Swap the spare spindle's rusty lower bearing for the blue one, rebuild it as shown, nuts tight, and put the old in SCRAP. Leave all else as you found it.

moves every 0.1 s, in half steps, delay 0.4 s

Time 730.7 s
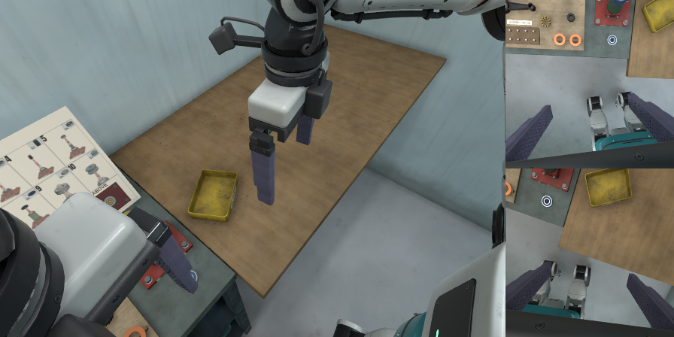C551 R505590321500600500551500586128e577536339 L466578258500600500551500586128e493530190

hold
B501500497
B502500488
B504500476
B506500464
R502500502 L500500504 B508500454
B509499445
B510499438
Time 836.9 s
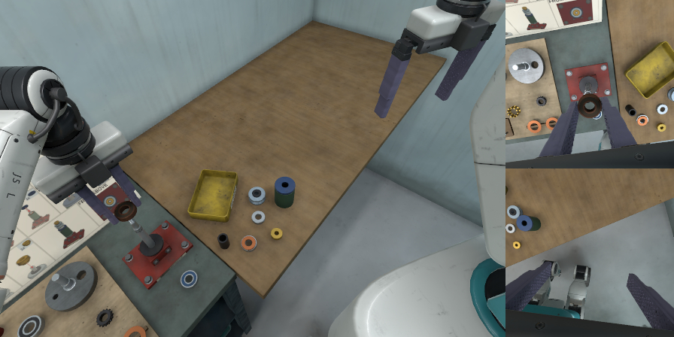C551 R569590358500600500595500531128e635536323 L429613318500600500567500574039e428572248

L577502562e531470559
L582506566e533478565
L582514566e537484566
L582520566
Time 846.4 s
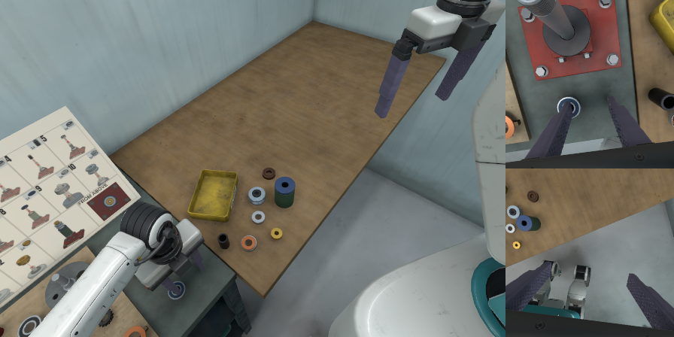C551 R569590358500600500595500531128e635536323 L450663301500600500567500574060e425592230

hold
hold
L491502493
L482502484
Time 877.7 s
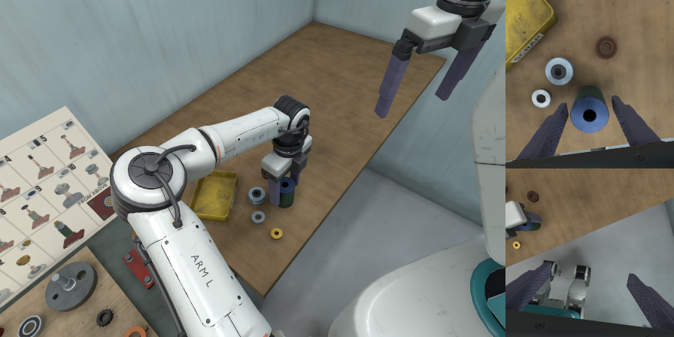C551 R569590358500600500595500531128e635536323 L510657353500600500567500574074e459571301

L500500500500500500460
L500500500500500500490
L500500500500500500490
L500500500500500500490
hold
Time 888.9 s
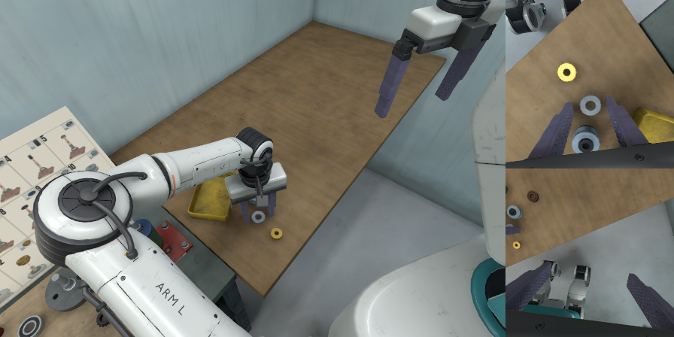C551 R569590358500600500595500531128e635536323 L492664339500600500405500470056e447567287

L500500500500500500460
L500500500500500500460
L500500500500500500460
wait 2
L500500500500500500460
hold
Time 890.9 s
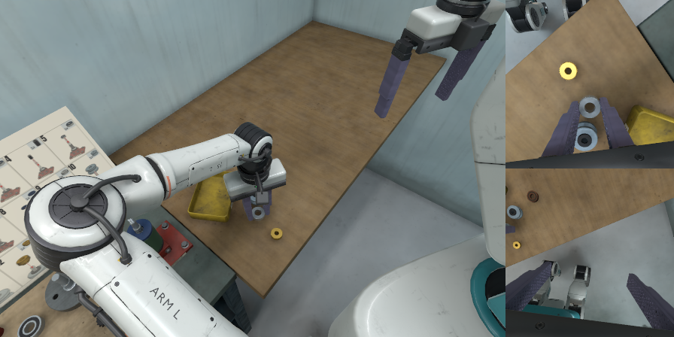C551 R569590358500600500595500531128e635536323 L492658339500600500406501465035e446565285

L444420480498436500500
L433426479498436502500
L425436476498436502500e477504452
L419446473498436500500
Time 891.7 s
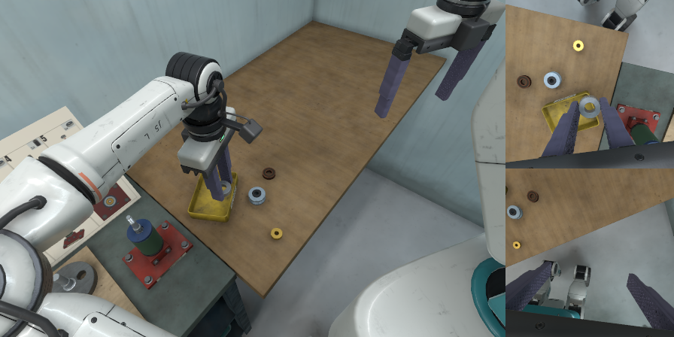C551 R569590358500600500595500531128e635536323 L472620333500600500471501404035e441553264

L412492471498436502500
L425498474498436502500
L433506477498436502500e482528482
L442512482500438502500e484528484
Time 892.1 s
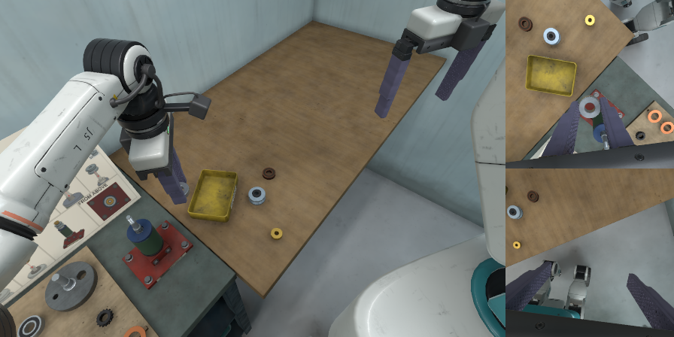C551 R570590358500600500595500531128e635536323 L452611326501600501522500402035e436557253

L456520487500450500500e491516487
L475520493500464500500
L490512497500482502500
L498504498
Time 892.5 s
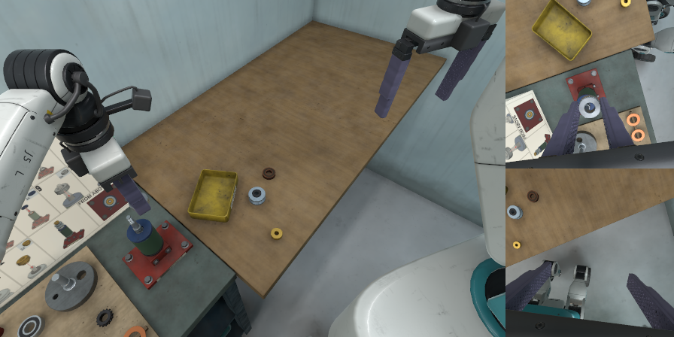C551 R569590358500600500595500531128e635536323 L433611319500600500571500429035e431564246

L500500500500500500500
hold
L500502500
L500510500
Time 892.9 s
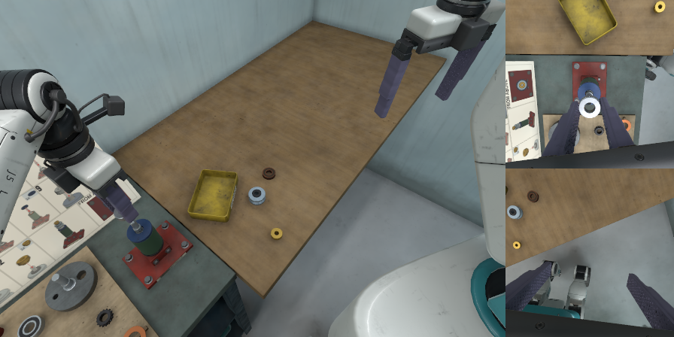C551 R569590358500600500595500531128e635536323 L428615317500600500585500447035e430565244

L500522500
L500532500
L500538500
L500540500
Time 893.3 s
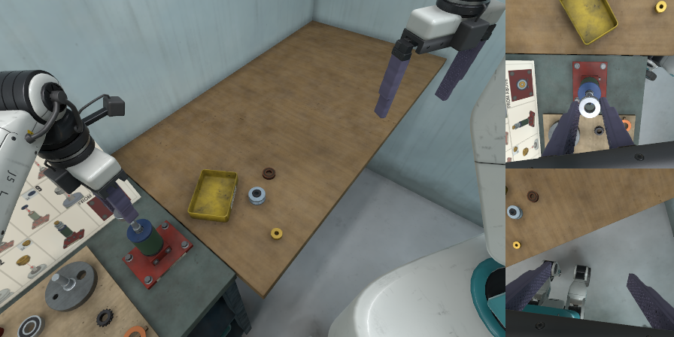C551 R569590358500600500595500531128e635536323 L428615317500600500585500447035e430565244

L500538500e490528499
L500534500e492524499
L500530500
L500522500
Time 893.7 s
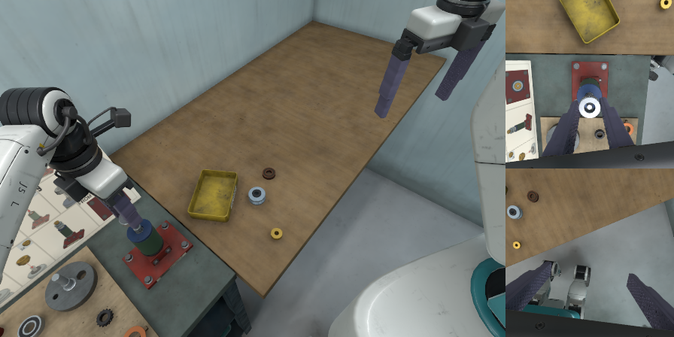C551 R569590358500600500595500531128e635536323 L428622317500600500585500447035e429568243

L500516498
L500508500
hold
hold
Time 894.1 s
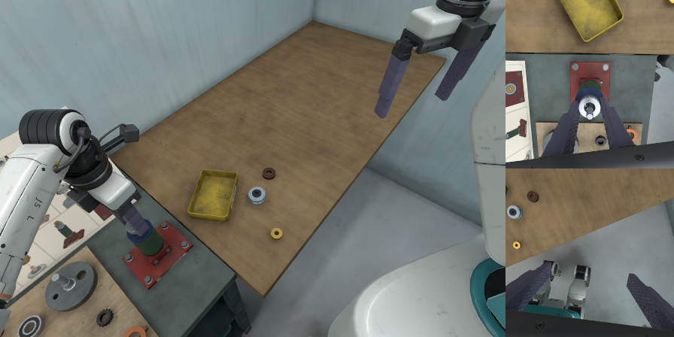C551 R569590358500600500595500531128e635536323 L428630317500600500585500447035e428573243

L500502500500544500500
L500502500500590500500
L500502500500604500500
L500502500500606500500e500500500
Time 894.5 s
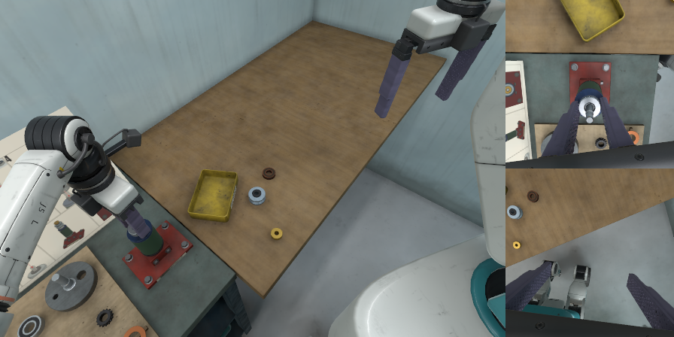C551 R569590358500600500595500531128e635536323 L428631317500600500585500447035e427573243

L500502500500606500500
L500502500500606500500
L500502500500606500500
L500502500500606500500
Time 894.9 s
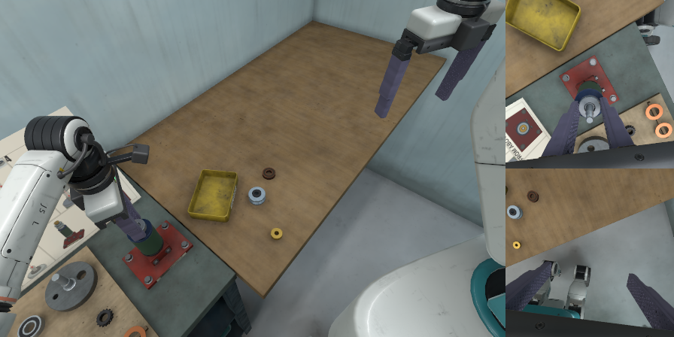C551 R569590358500600500595500531128e635536323 L428631317500600500536500407035e427575243

L500502500500606500500e500500500
L500502500500606500500
L500502500500604500500
L500502500500604500500
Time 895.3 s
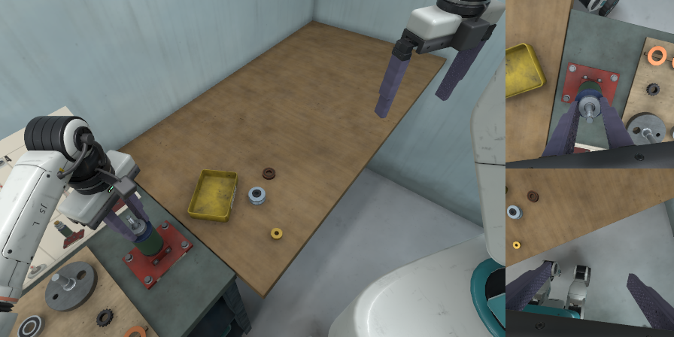C551 R569590358500600500595500531128e635536323 L428632317500600500456500410035e427576243

L500502500500606500500
L500502500500606500500e500500500
L500502500500606500500
L500502500500606500500
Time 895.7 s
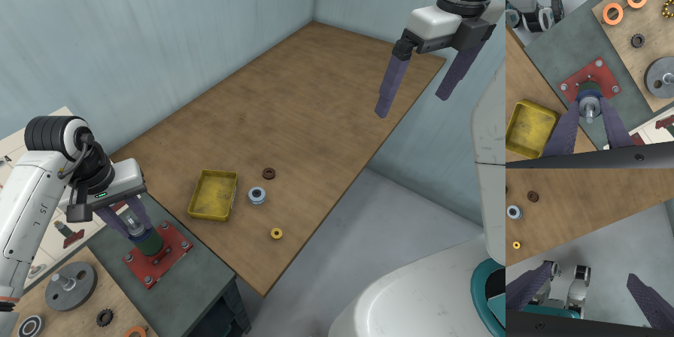C551 R569590358500600500595500531128e635536323 L428632317500600500405500470035e426577243

L500502500500606500500
L500502500500604500500e500500498
L500502500500604500500
L500504500500606500500
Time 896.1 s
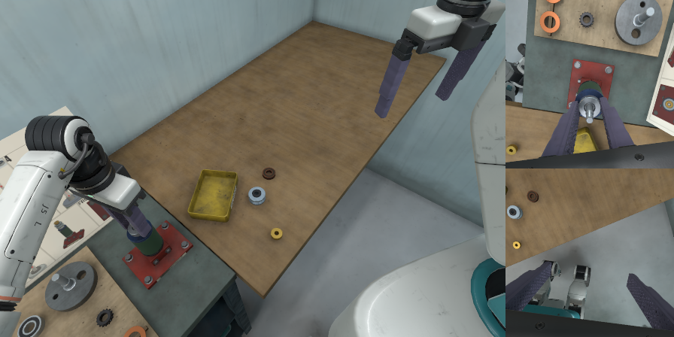C551 R569590358500600500595500531128e635536323 L428632317500600500413500549035e426577243

L500504500500606500500
L500504500500606500500e500500498
L500504500500606500500
L500504500500598500500
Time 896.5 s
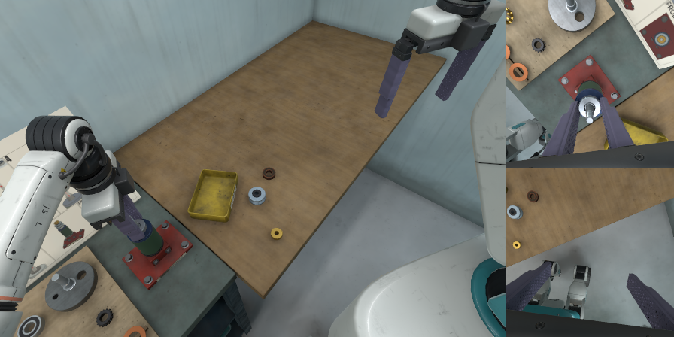C551 R569590358500600500595500531128e635536323 L428632317500600500475500597035e426578244

L500502500500560500500
hold
hold
L500502500500500500500
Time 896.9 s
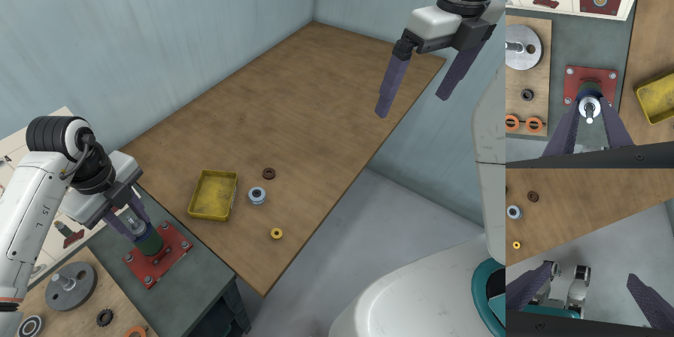C551 R569590358500600500595500531128e635536323 L428632317500600500553500585035e426579244

hold
L500504500500500500511
hold
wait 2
L500500500500490500500
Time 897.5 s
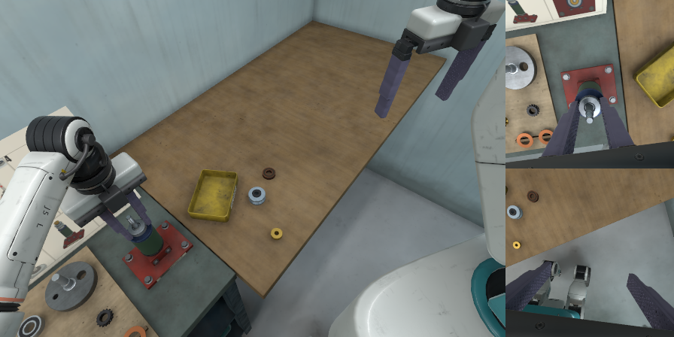C551 R569590358500600500595500531128e635536323 L428632317500600500568500574035e426579244

L500498500500454500500
L500498500500414500500
L500500500500398500500e502492498
L500500500500396500500
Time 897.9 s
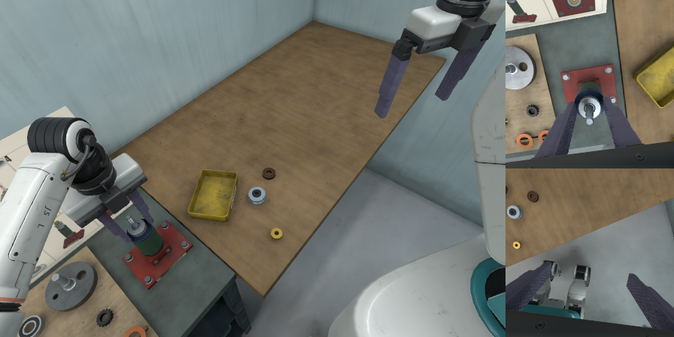C551 R569590358500600500595500531128e635536323 L428632317500600500567500574046e426579244

L500498500500394500500
L500500500500394500500
L500500500500394500500e502494498
L500500500500394500500
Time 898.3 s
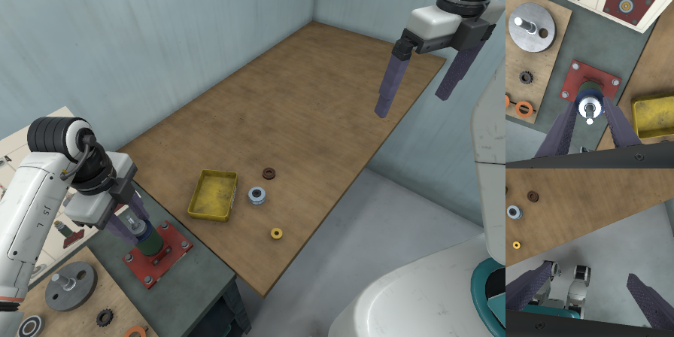C551 R569590358500600500595500531128e635536323 L428632317500600500509500600046e426579244

L500498502502396502500
L500500500500396500500
L500500500500394500500e502492498
L500500500500394500500
